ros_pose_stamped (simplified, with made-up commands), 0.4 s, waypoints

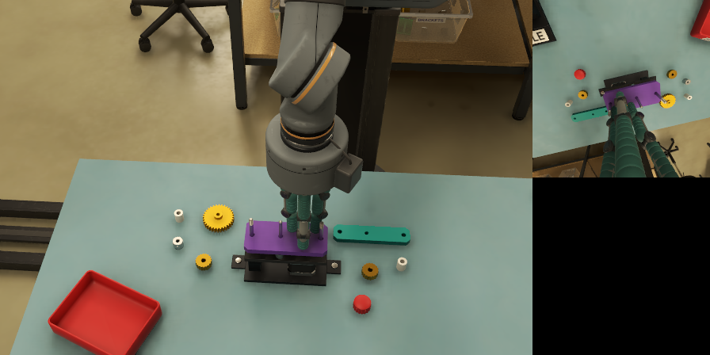R 599 -52 94, -1 0 -100, 50 -87 0, 23. Base. Camera 1155 -46 857, -65 -7 -76, -8 100 -2
pose: {position: {x: 0.5994, y: -0.0523, z: 0.0942}, orientation: {x: -0.966, y: -0.260, z: 0.003, w: 0.002}}
gripper: {position: 0.0229}
base: {forward: 0.0000, left: 0.0000, turn_left: 0.000}

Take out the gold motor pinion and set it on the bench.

pose: {position: {x: 0.5998, y: -0.0523, z: 0.0904}, orientation: {x: -0.966, y: -0.260, z: 0.001, w: 0.002}}
gripper: {position: 0.0099}
